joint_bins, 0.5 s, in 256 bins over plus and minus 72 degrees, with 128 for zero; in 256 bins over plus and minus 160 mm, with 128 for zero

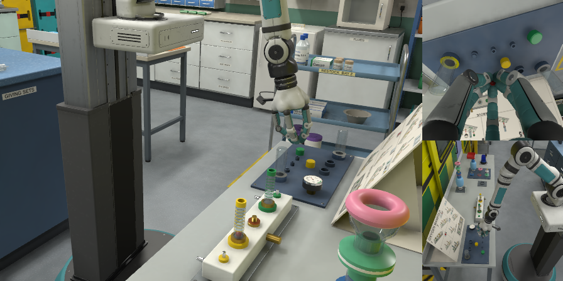R joints -4 44 123 3 -5 -15, 541 33 95, 31 2 -95, 91 28 30, 8, tips 0 -12 146, 11 -4 147, 7 10 147, -7 10 147, -11 -4 147. Torso joints 814. Base. Camera 720 -1065 515, -35 86 -38, 92 39 4

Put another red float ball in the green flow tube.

145 120 145 123 95 116 0 128 128 128 128 128 128 128 128 128 128 128 128 128 128 128 128 128 128 128
